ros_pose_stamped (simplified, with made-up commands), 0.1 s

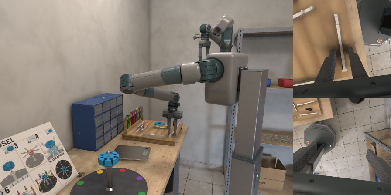R 337 -354 548, 0 0 -100, 0 -100 0, 128. L 343 105 59, 0 0 -100, -97 -24 0, 30. Base. Camera -336 1221 571, 62 -76 -19, -78 -63 0
right_pose: {position: {x: 0.3375, y: -0.3540, z: 0.5478}, orientation: {x: -1.000, y: 0.000, z: 0.001, w: 0.002}}
right_gripper: {position: 0.1280}
left_pose: {position: {x: 0.3430, y: 0.1054, z: 0.0593}, orientation: {x: -0.786, y: 0.618, z: 0.001, w: 0.001}}
left_gripper: {position: 0.0303}
base: {forward: 0.0000, left: 0.0000, turn_left: 0.000}

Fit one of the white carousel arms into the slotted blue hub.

right_pose: {position: {x: 0.3375, y: -0.3542, z: 0.5478}, orientation: {x: -1.000, y: 0.000, z: 0.001, w: 0.001}}
left_pose: {position: {x: 0.3436, y: 0.1053, z: 0.0587}, orientation: {x: -0.786, y: 0.618, z: 0.001, w: 0.001}}
left_gripper: {position: 0.0003}
base: {forward: -0.0001, left: 0.0001, turn_left: 0.000}
